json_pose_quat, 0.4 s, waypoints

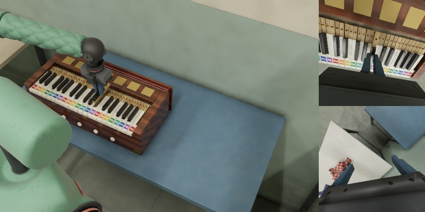R 810 -462 437, 0 0 -100, 35 94 0, 110. L 497 343 192, 0 0 -100, 31 -95 0, 9. Camera -18 -520 1243, 46 46 -76, 72 -69 1
{"right": {"position": [0.810, -0.462, 0.437], "rotation": [0.002, -0.177, -0.984, -0.001], "gripper": 0.110}, "left": {"position": [0.497, 0.343, 0.192], "rotation": [0.001, 0.987, 0.158, -0.001], "gripper": 0.009}}

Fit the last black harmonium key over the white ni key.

{"right": {"position": [0.809, -0.461, 0.437]}, "left": {"position": [0.497, 0.343, 0.179], "rotation": [0.000, 0.987, 0.159, 0.000], "gripper": 0.000}}
